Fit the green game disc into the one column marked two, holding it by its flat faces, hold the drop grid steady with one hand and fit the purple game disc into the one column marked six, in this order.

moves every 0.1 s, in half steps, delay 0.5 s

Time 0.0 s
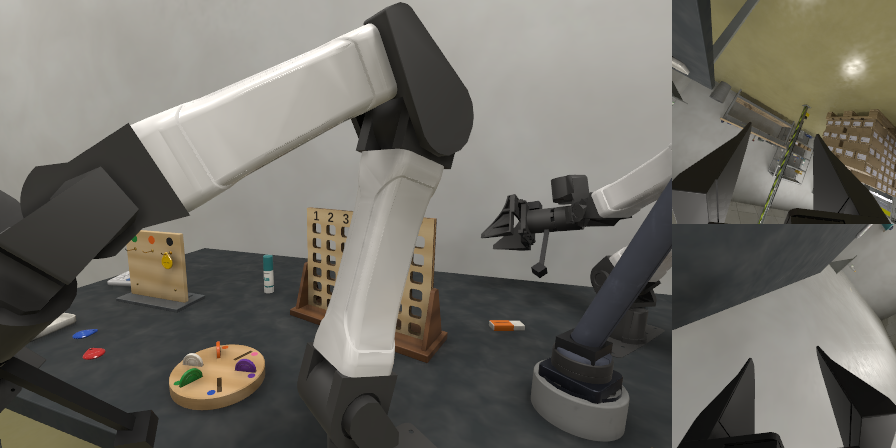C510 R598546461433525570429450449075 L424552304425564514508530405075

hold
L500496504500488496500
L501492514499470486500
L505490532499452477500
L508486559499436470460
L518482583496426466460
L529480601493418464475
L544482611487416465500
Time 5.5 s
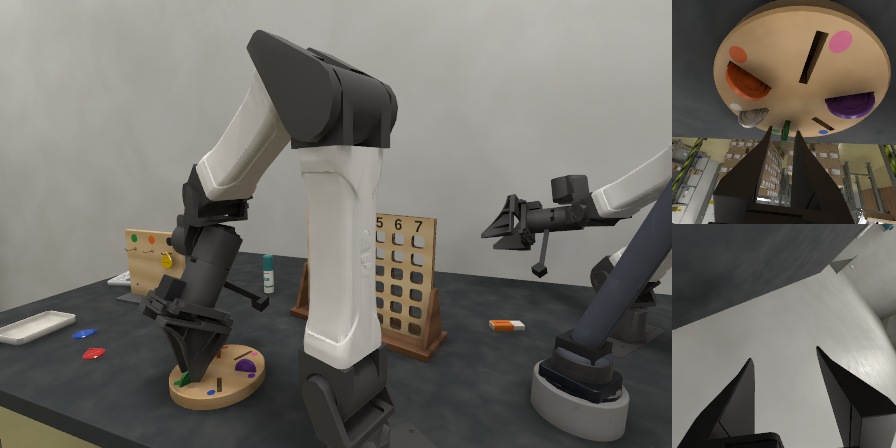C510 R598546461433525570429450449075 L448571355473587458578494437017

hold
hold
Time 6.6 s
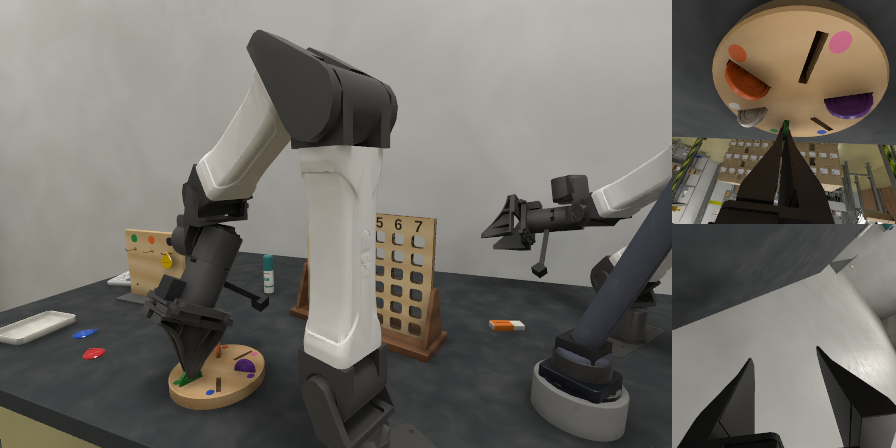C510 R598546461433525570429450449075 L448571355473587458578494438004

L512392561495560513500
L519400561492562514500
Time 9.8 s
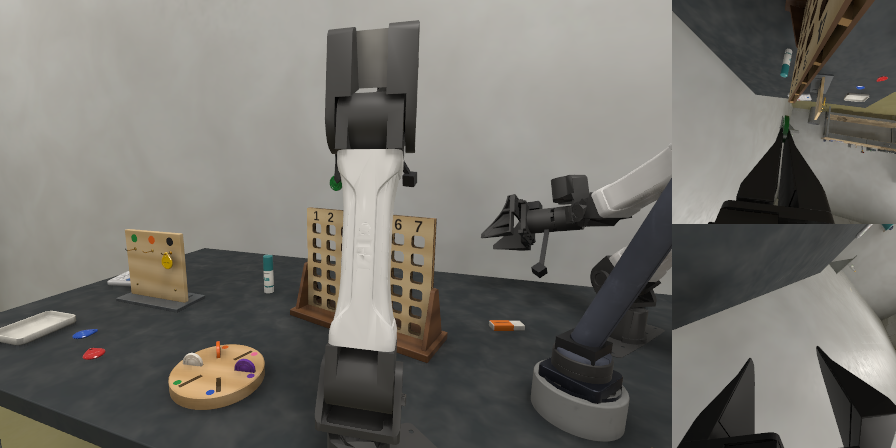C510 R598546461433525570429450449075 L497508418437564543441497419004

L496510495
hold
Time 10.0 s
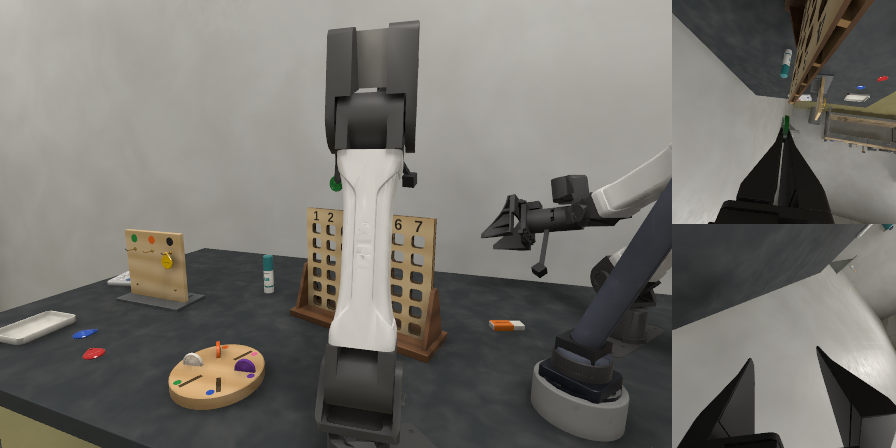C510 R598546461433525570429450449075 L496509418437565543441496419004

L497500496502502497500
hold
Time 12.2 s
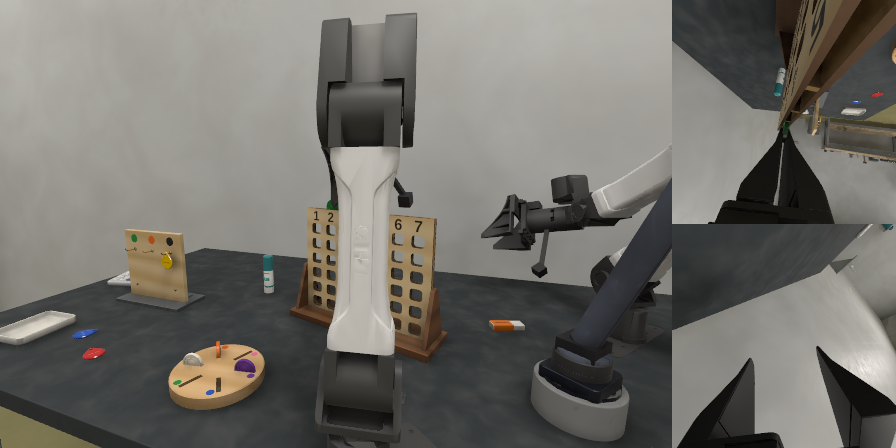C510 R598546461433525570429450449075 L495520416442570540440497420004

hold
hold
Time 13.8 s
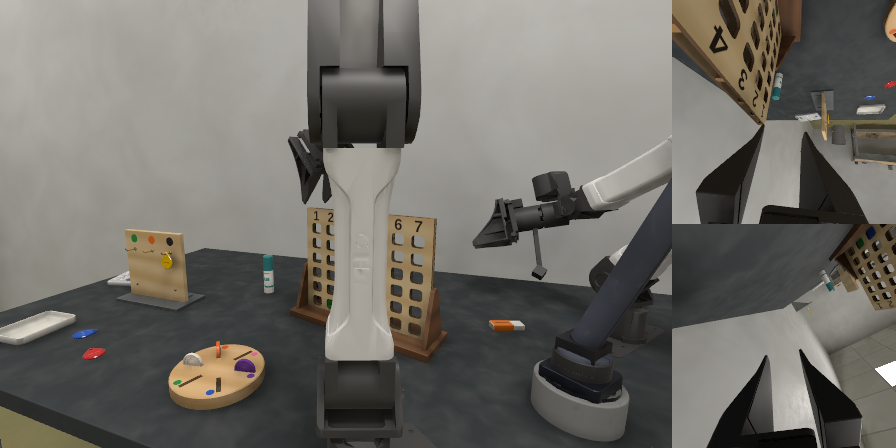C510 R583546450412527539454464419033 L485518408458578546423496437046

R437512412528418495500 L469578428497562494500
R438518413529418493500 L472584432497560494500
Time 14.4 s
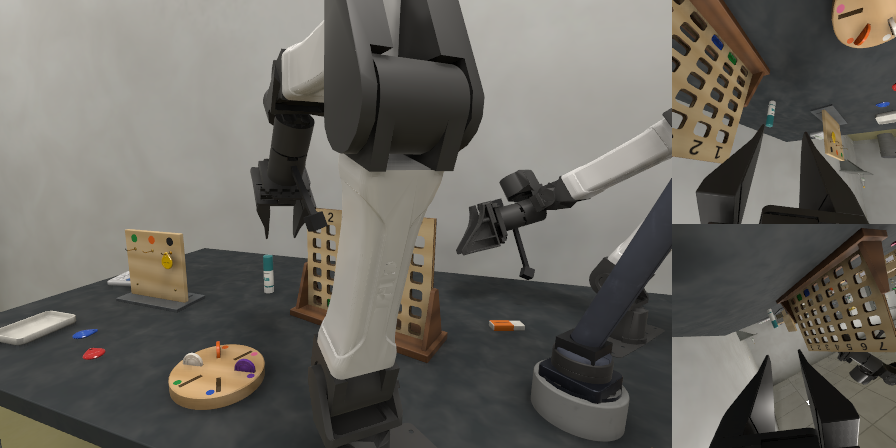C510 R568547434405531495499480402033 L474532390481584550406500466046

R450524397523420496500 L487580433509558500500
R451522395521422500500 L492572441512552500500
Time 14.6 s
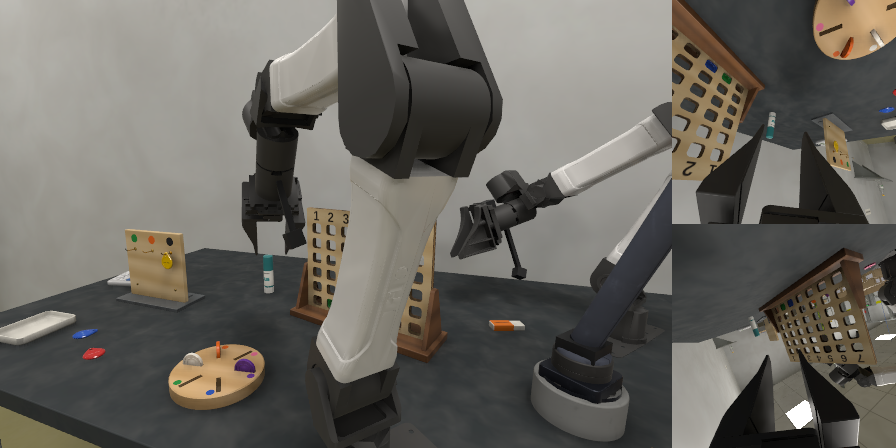C510 R564548429408533480516485402033 L471537385488586549403501475046

R454520397513432501500 L498564451512544502500
R458520403509444500500 L499556461512534502500
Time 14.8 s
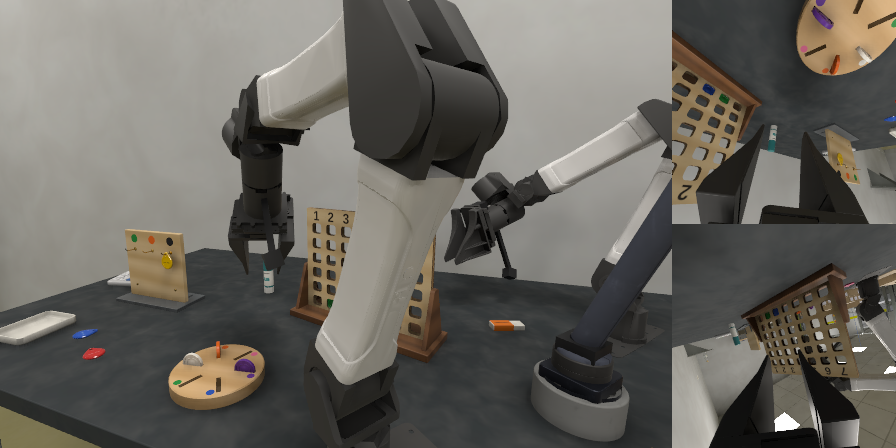C510 R560550423413537467532490406033 L469544379495588548401503484046

R460514420507458504500 L501546473511526501500
R461508442507470508500 L501536482
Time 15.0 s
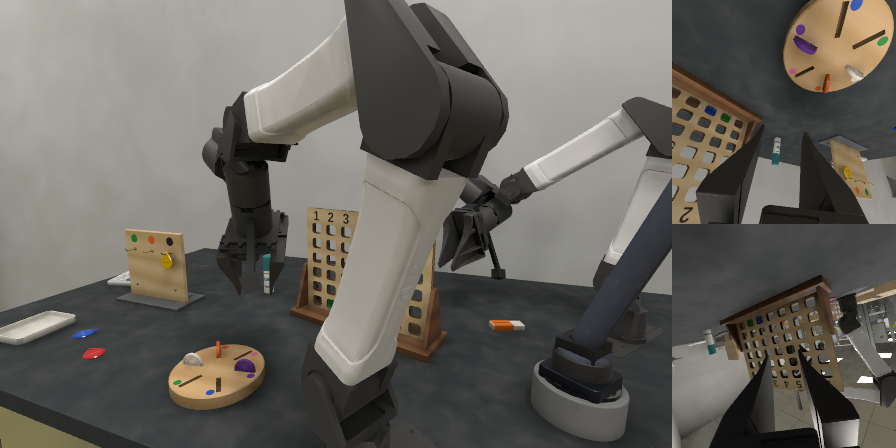C510 R555551417421540454548495413033 L468550374501589546400505494046

R469502465506480510500 L500524491508512502500
L499514497506506501500
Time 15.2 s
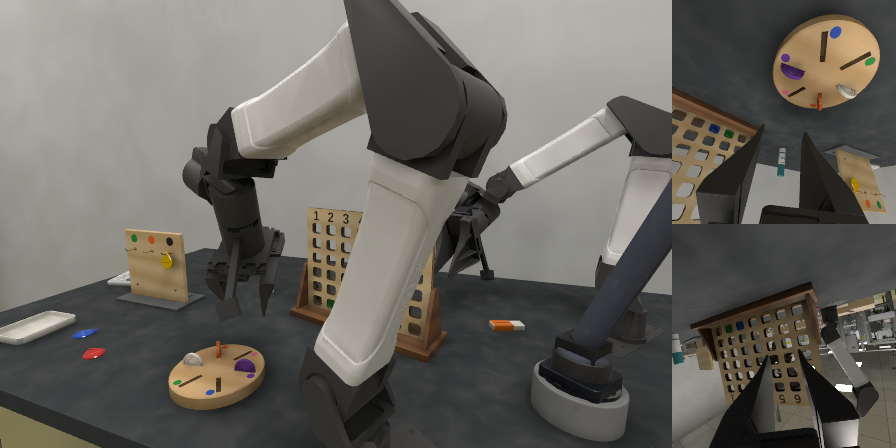C510 R552553411430543443562498422033 L467555369507588546400506503046

R480494496504494509500
hold
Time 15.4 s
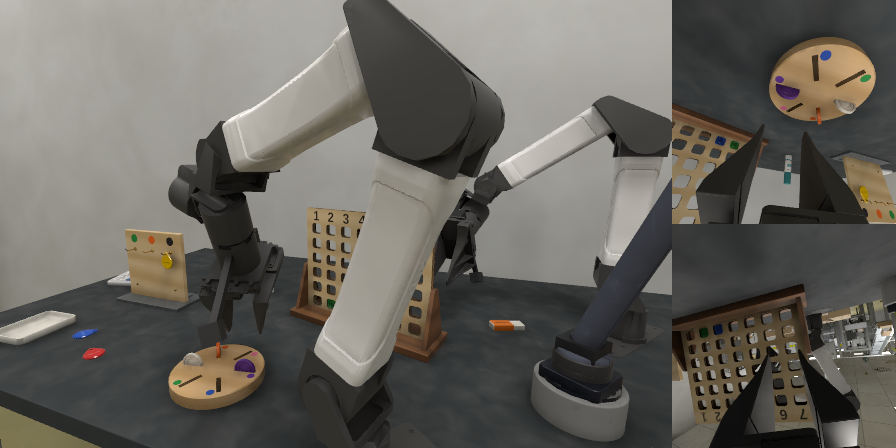C510 R548554404439545434573500432033 L467559365511588547401507510046

hold
hold
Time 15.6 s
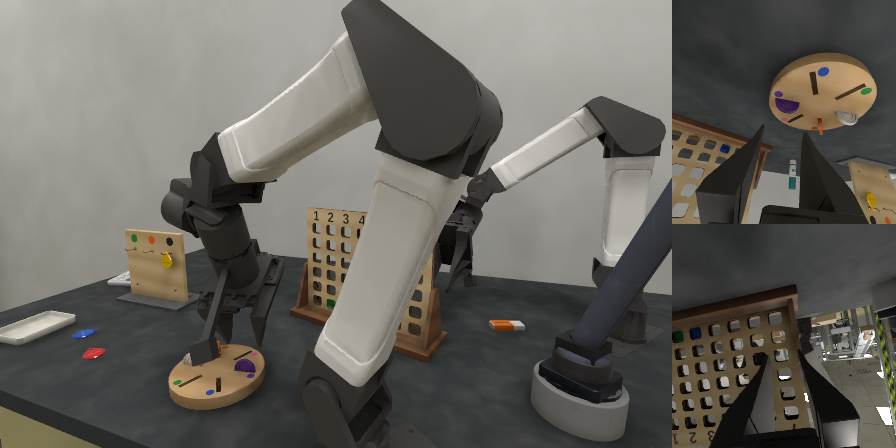C510 R547556398445545430579500439033 L467562363513587547401507514046

R490504492504502500500 L501514503502502497500
R496514482506506494500 L502524505502504492500
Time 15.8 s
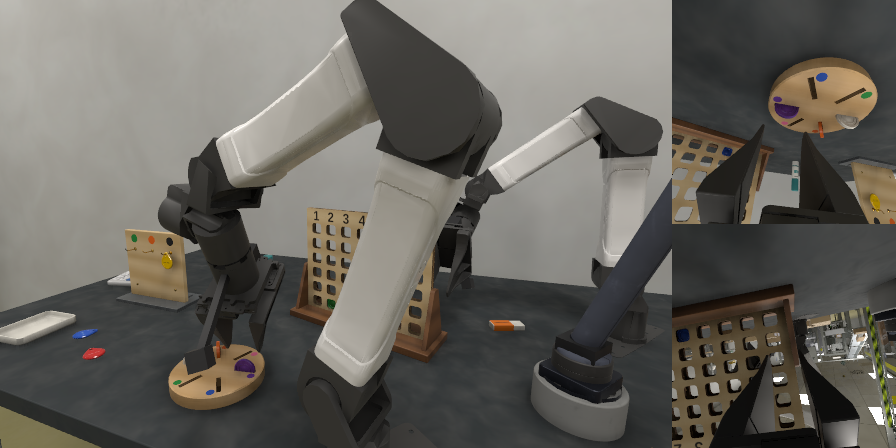C510 R546556396447545428581501441033 L467564363514587547402507516046

R495532468506506490500 L501534507
R496550459504506484500 L502544505500504491500
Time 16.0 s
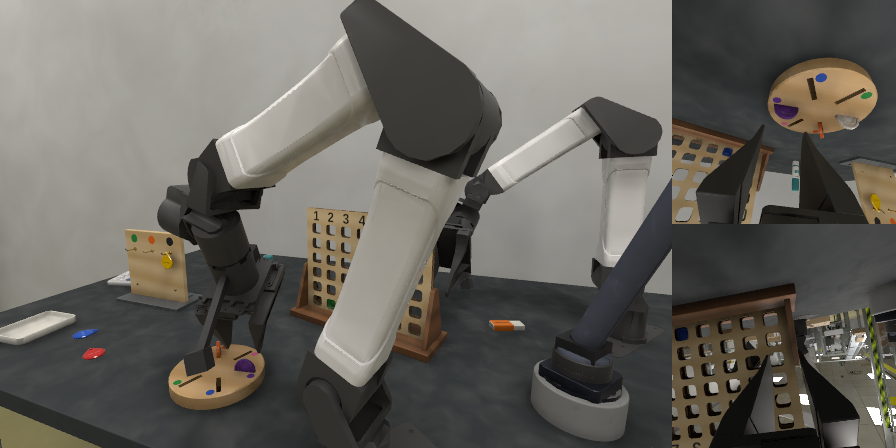C510 R546556396447545428581502442033 L467564363514587548402507516046

R494554453 L503544504
R487548458 L503538502
R482540467503504495500 L502532501502502497500
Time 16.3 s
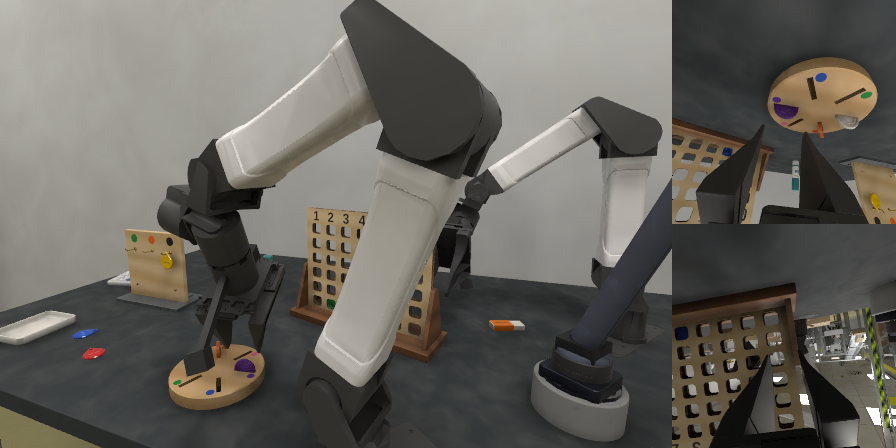C510 R545556396447545428581502442033 L467563363514587548402507516046

R484534475 L502526501
R491528483500502496500 L503522499502502497500
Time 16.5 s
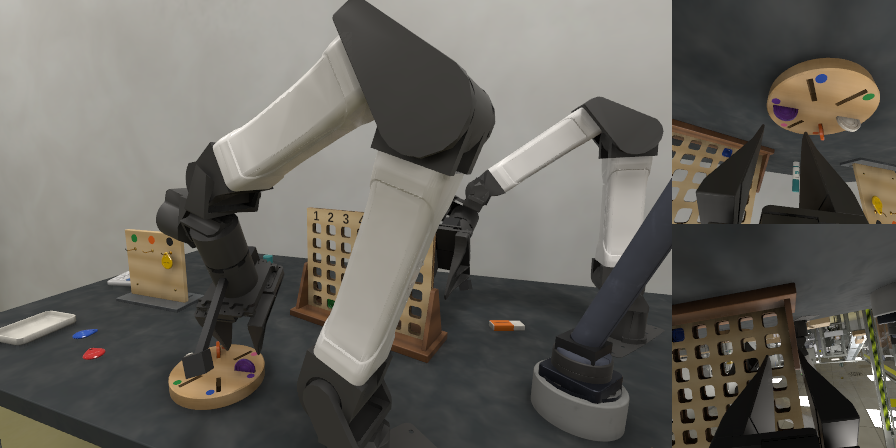C510 R545557394448546428581502442033 L467565363516587548402508517046

R496522491500502496500
L505512498
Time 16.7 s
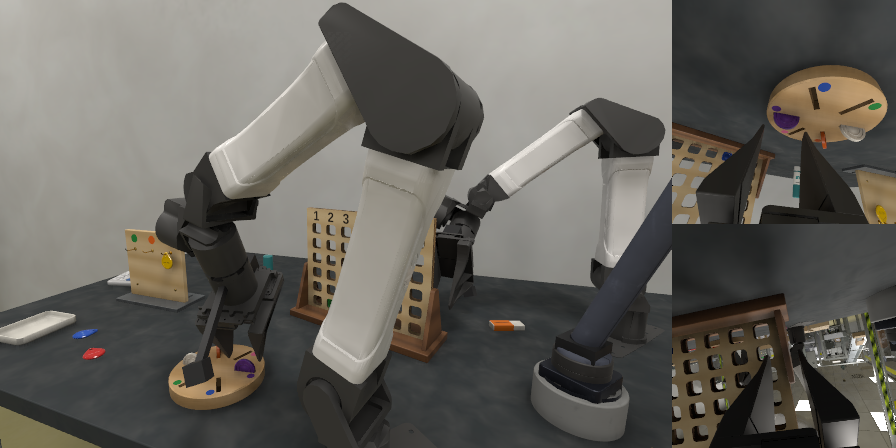C510 R545560390450548429581499442033 L467568363517587547402510517046

hold
hold
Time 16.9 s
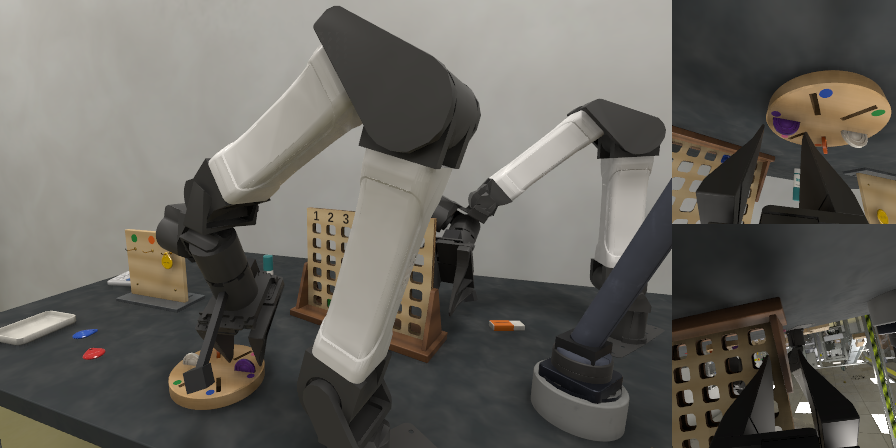C510 R544562387450549429581498442033 L467569363518587547402510517046

R504518497500500496474 L505514503
L508518507500500496500
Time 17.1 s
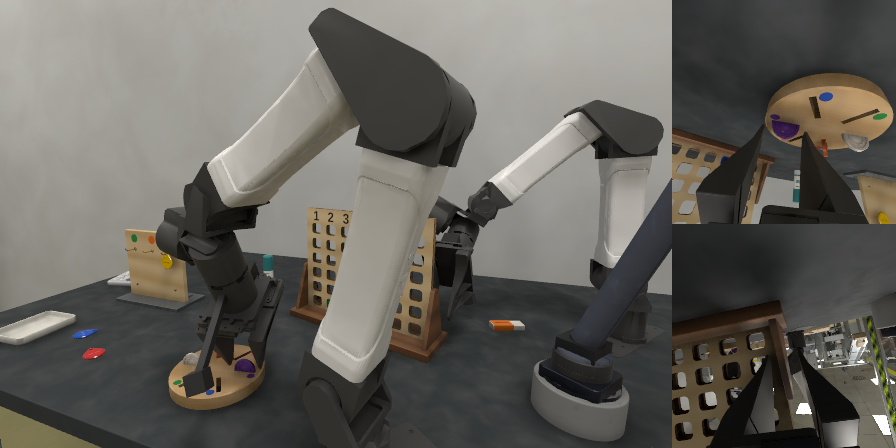C510 R544563386450549429581498441033 L467570363518587547402511517046

L509522505
L510522503498500495500
R505516496501500494497
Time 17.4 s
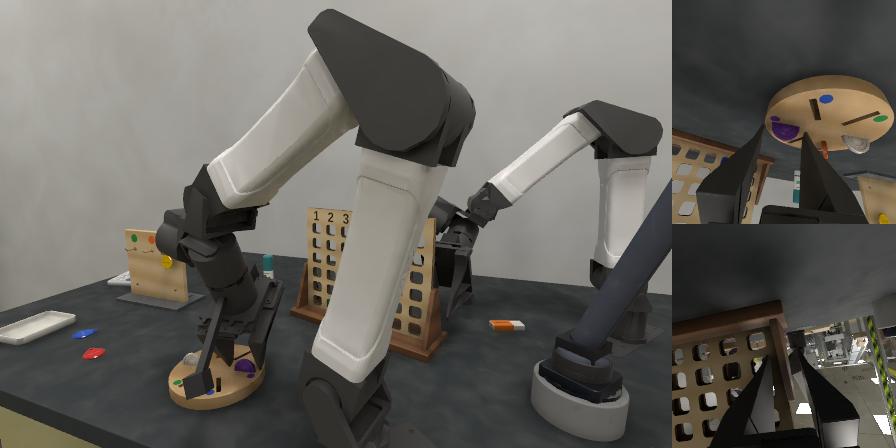C510 R543563386449549429581498441033 L467571363518587547402511518046

hold
hold
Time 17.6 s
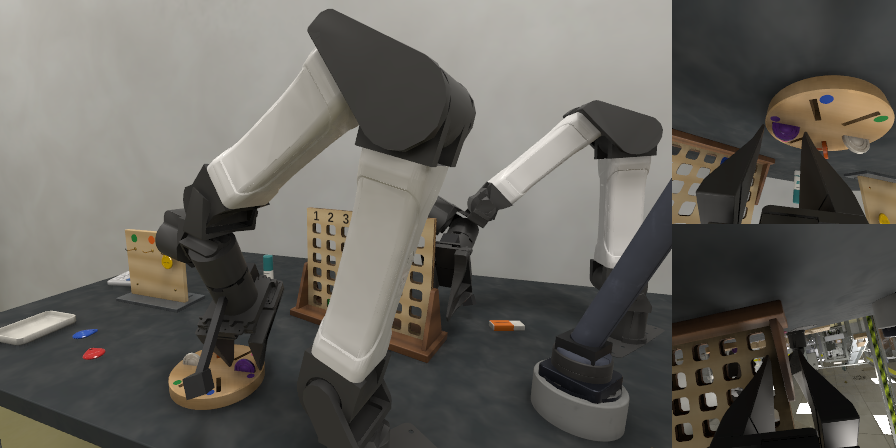C510 R543563386449549429581498441025 L467571363518587547402511518046

L509518500497500496481
hold
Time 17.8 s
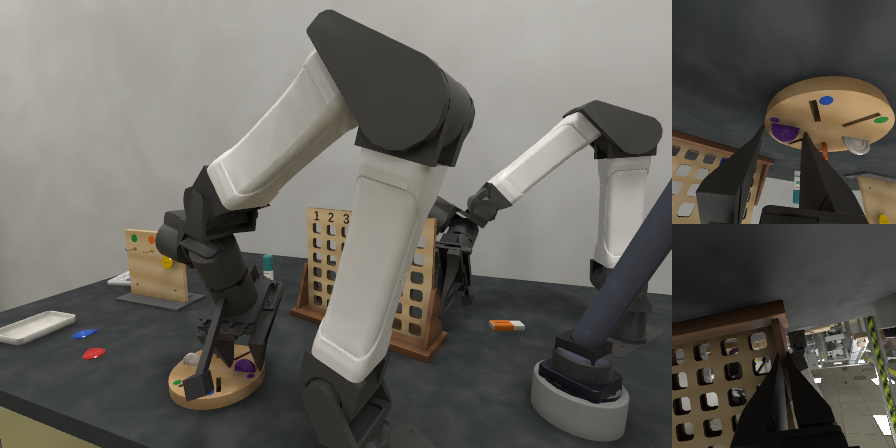C510 R543563386449549429581499441008 L467571363518587547402511518046

hold
hold
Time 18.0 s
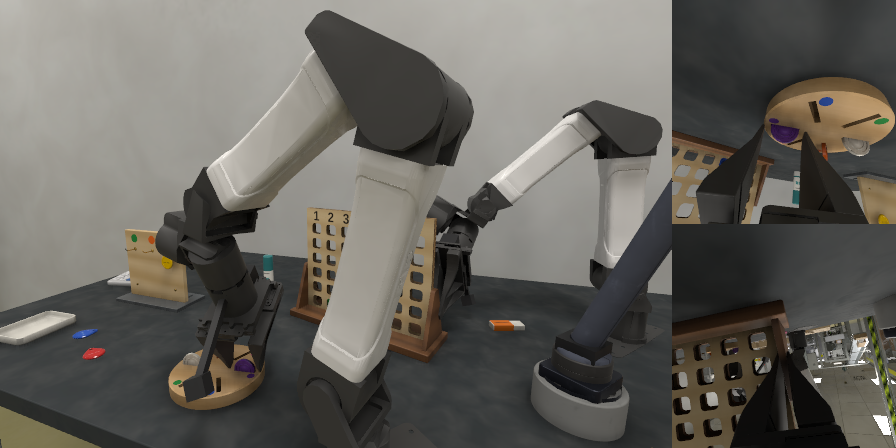C510 R543563386449549429581499441008 L467571363518586547402511518046

hold
L514518496497500494494
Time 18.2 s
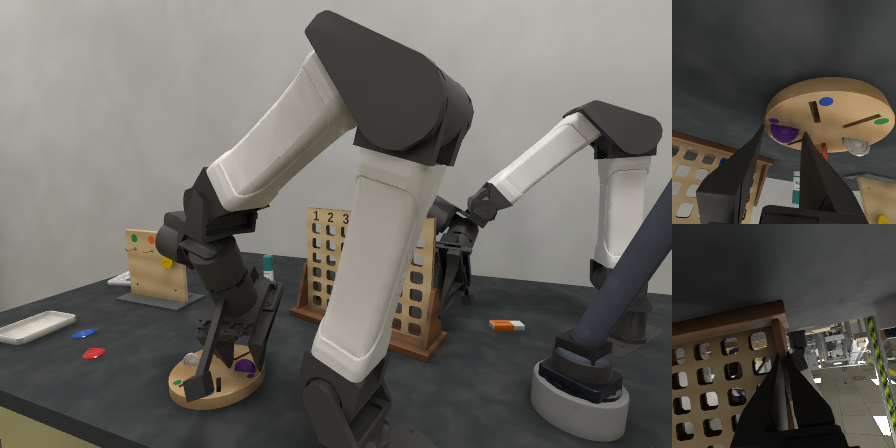C510 R543563386449549429581499441008 L467571363518586547402511518046

hold
hold
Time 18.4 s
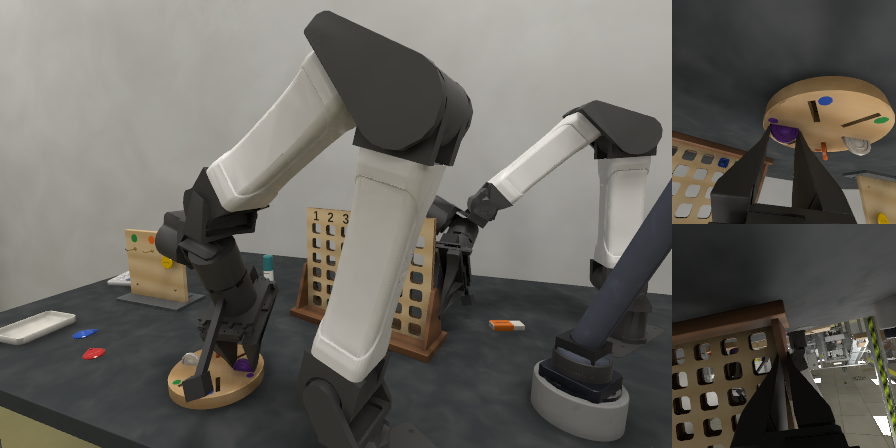C510 R543563386449549429581499441008 L467571364518586547402510518031

hold
hold
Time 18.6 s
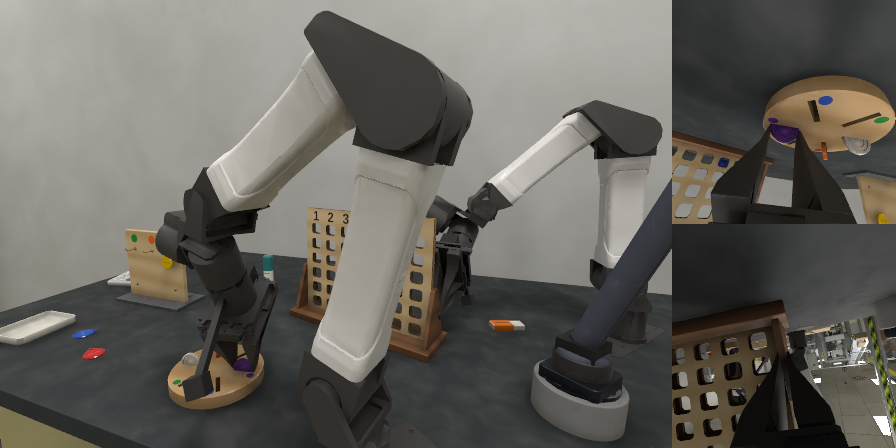C510 R543563386449549429581499441008 L467571364518586547402510518031

L513482498
L513446501
L526412510496502495500
L539382524495508497500
L560364545500514500500
L585362552500520500500
L610370550497524496500
L623376543496524495500
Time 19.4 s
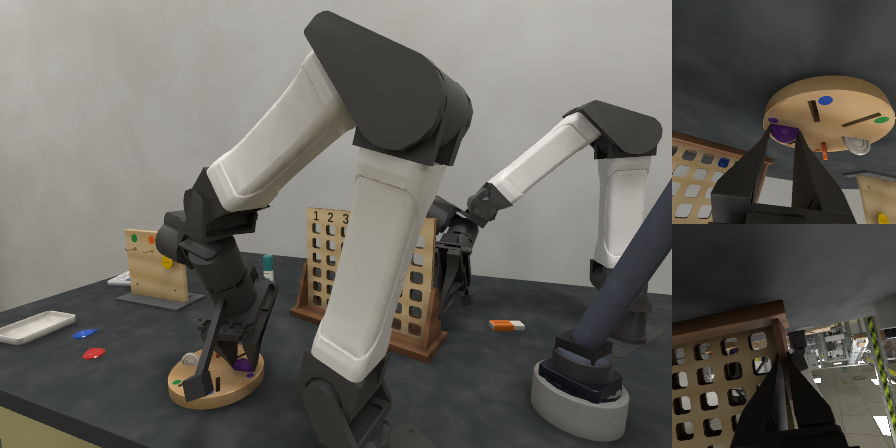C510 R543563386449549429581499441008 L467571364518586547402511518031

L626376536496522495500
L625376530495520497500
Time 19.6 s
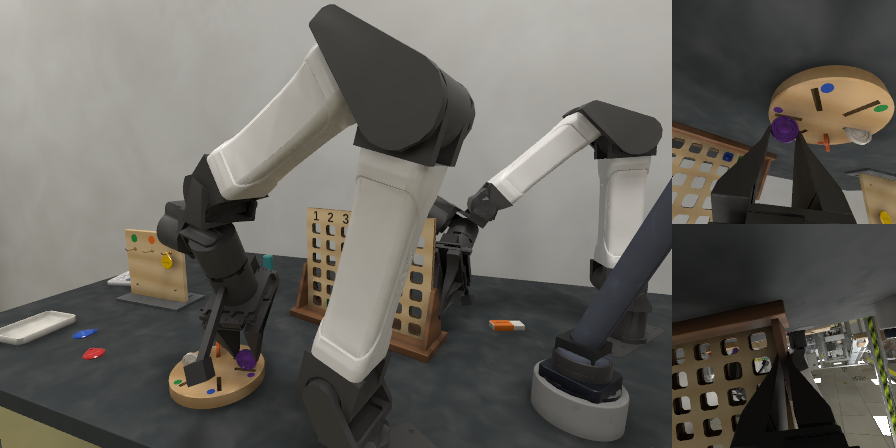C510 R543563386449549429581499441008 L468566365520587546403512519031

L621378529494516499500
L616380530492512498500
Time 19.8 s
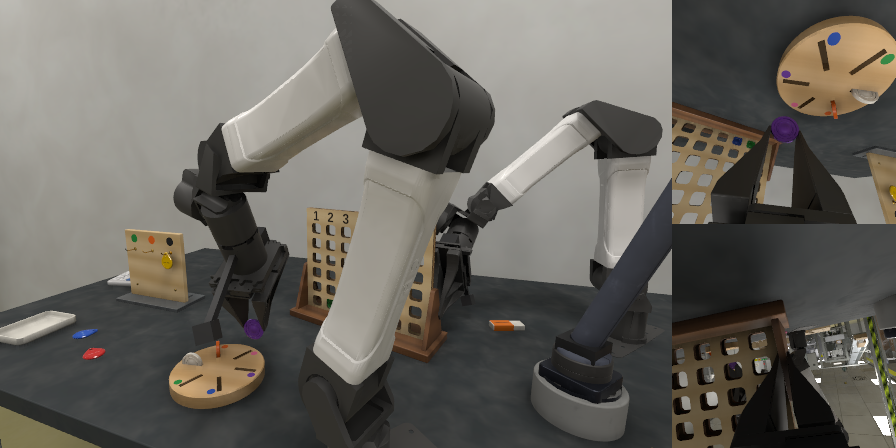C510 R543563386449549429581499441008 L471556370520586547404509525031

L612384533492508498500
L609388538492506498500
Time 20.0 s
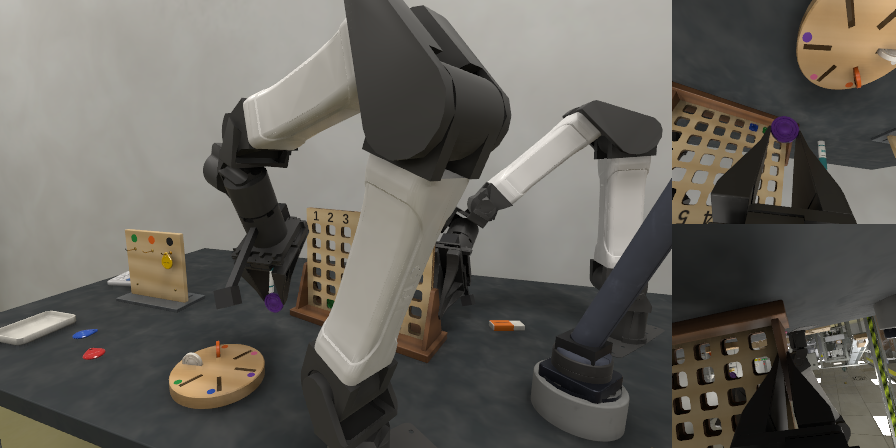C510 R543563386449549429581499441008 L479548374524585546406509533031

L611396548496504500500
L613404556500504500500
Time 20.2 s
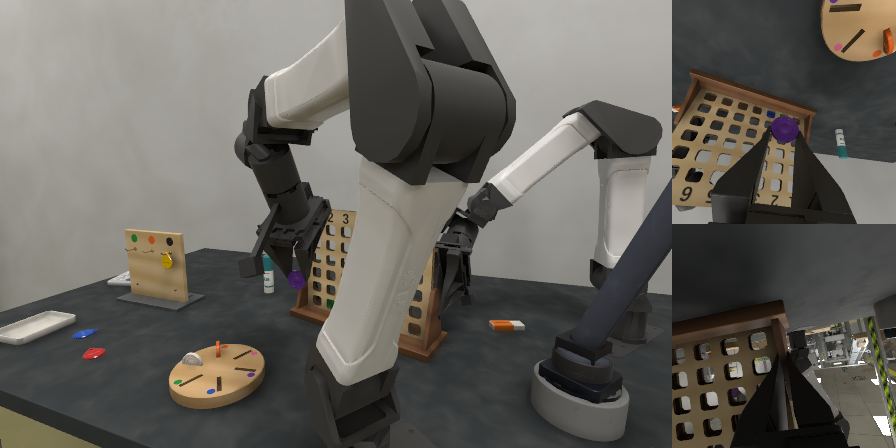C510 R543563386449549429581499441008 L487541378528585545409509541031

L610418557502504501500
L599436553503502499500
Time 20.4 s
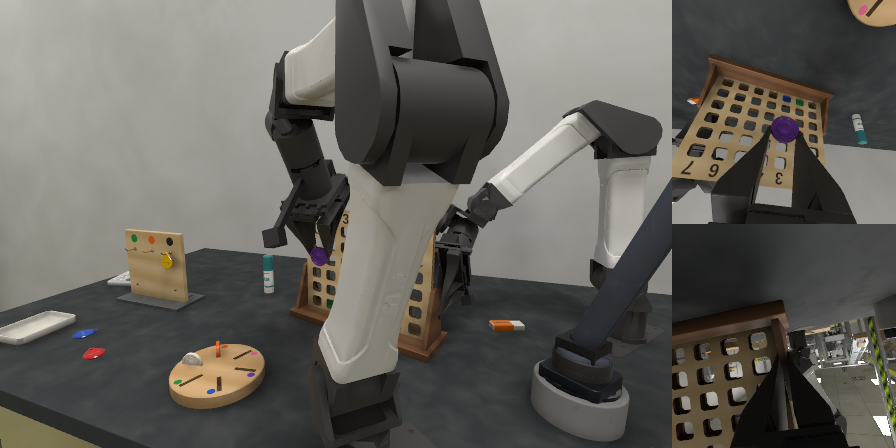C510 R543563386449549429581499441008 L495532381531584544412507547031

L580464537497500501500
L562486521493500501500
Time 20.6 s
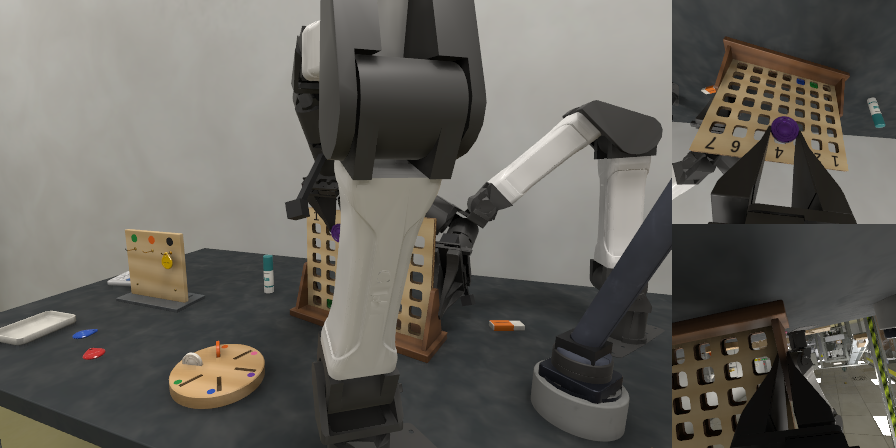C510 R543563386449549429581499441008 L503524384533584543415507551031

L538500505
L522504498492498502500
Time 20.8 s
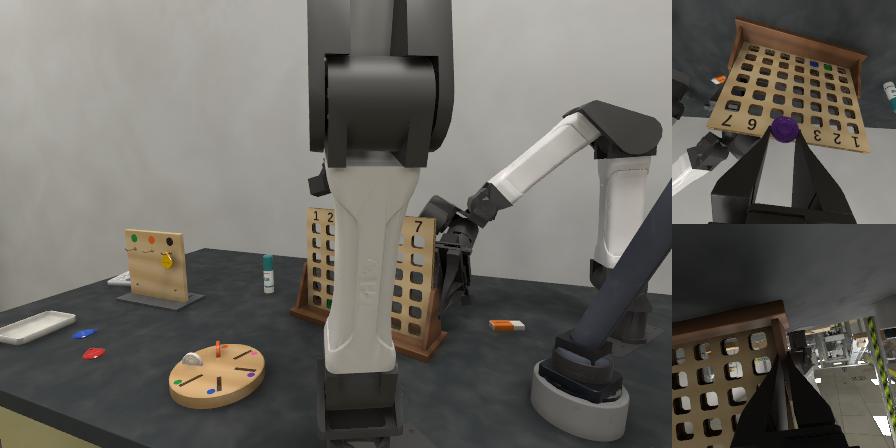C510 R543563386449549429581499441008 L511516388535583543417507555031

L509502496495498502500
hold
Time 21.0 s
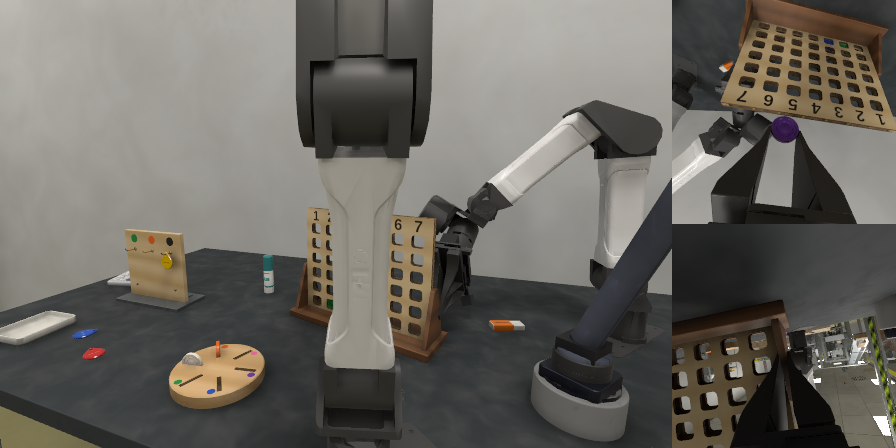C510 R543563386449549429581499441008 L519510392537582544419505558031

R507516495
hold
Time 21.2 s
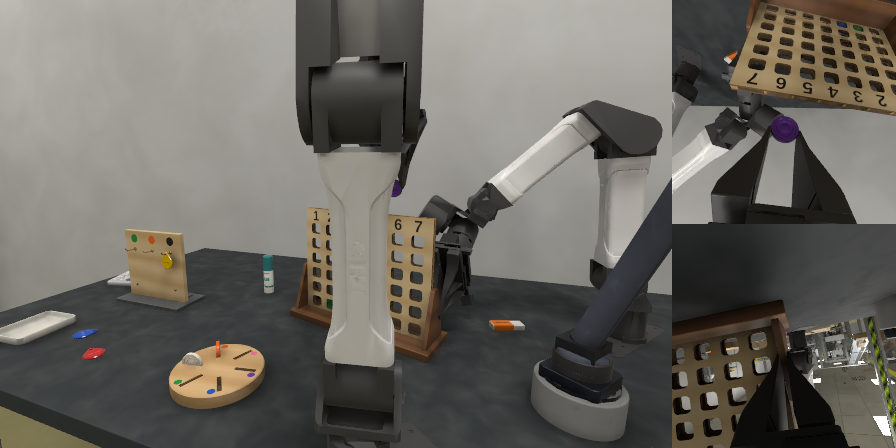C510 R543563386449549429581499441008 L524508395538582544420505559031

L500500500497498501500
L499504497494498503500
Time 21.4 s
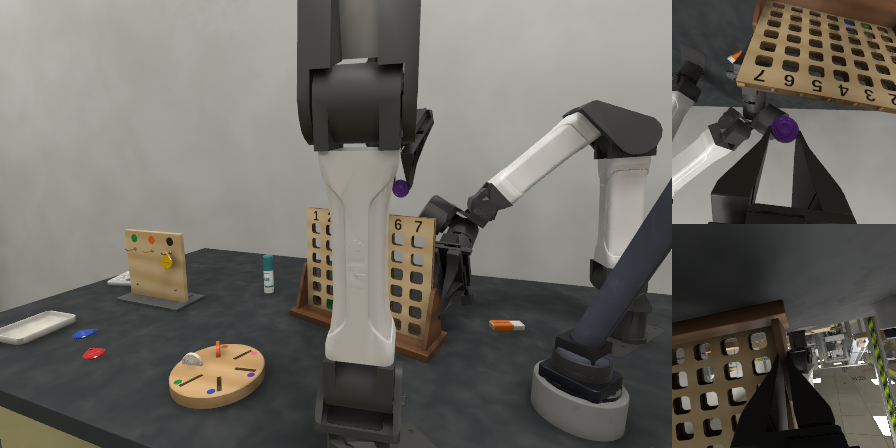C510 R543563386449549429581499441008 L526509395538583542420507560031

L496512495489498508500
L496518495485498510500
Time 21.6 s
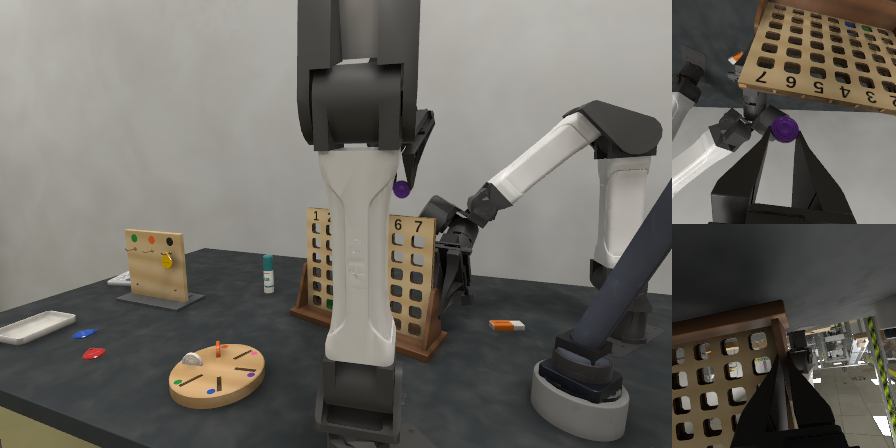C510 R543563386449549429581499441008 L527509395538583541420507559031

L497526494483498511500
L498536492480500512500
L497542489478500511500
L498540487479500509500
L500538488
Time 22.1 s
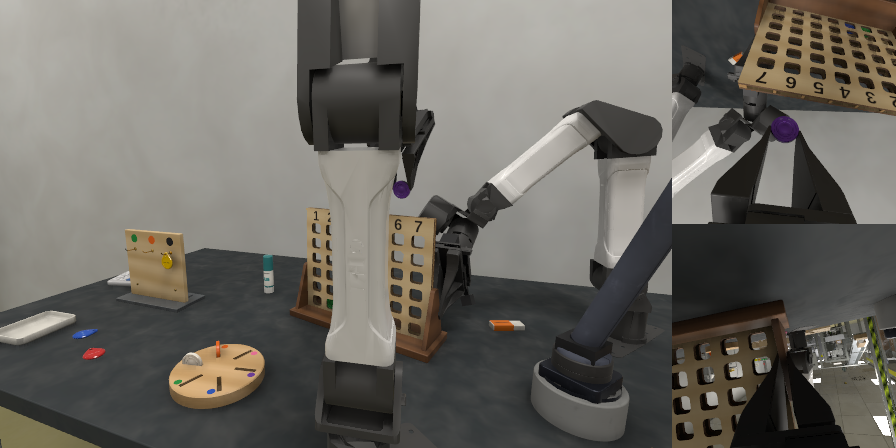C510 R543563386449549429581499441008 L526509395537583541420507559031

hold
hold
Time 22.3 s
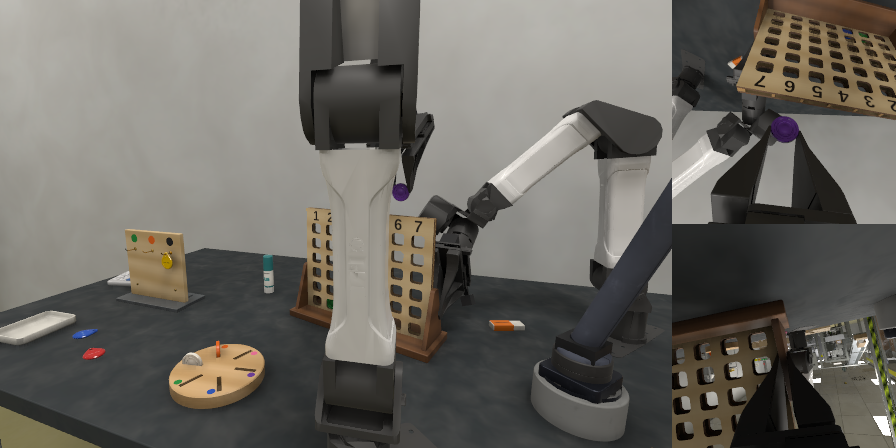C510 R543563386449549429581499441008 L526511395535585539419507559031

L499520493489500503500
hold
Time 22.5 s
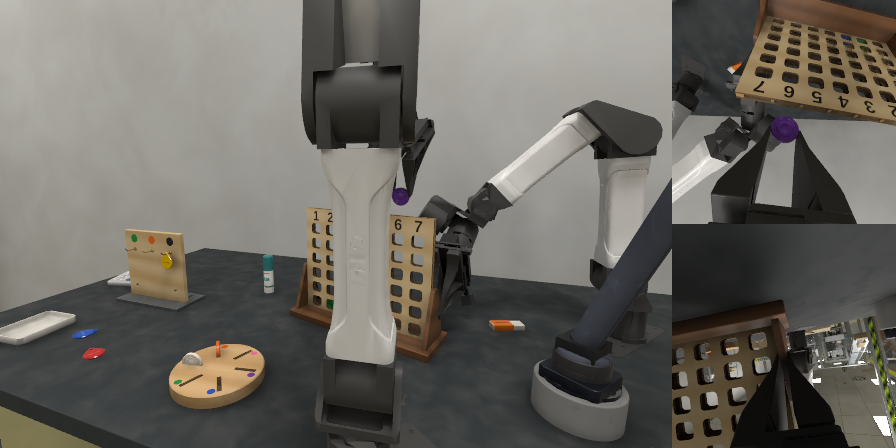C510 R543563386449549429581499441008 L526512394534587536419507559031

hold
L499506497498500499500
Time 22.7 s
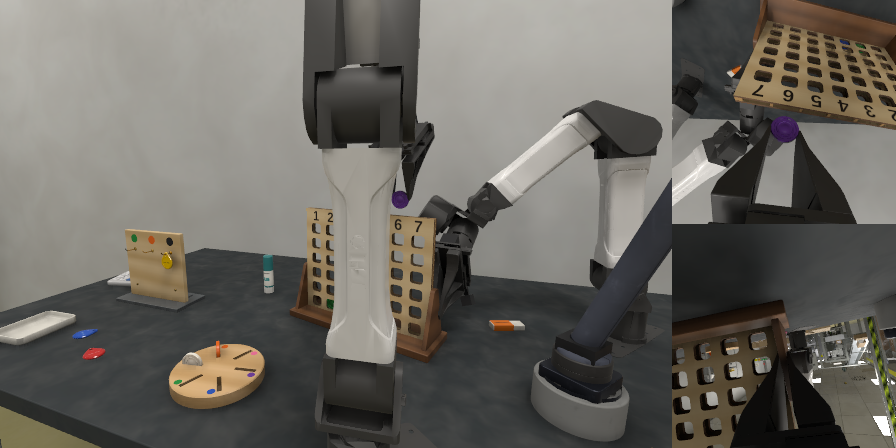C510 R543563386449549429581499441008 L526514394533588534419507559031

L498498499505498496500
L497498501506498494500
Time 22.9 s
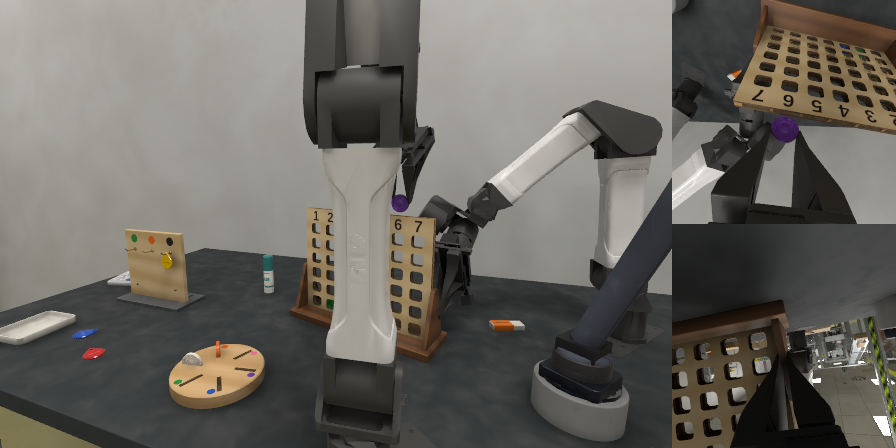C510 R543563386449549429581499441008 L526515394532589532419508559031

L496502503
L498504503507500495500
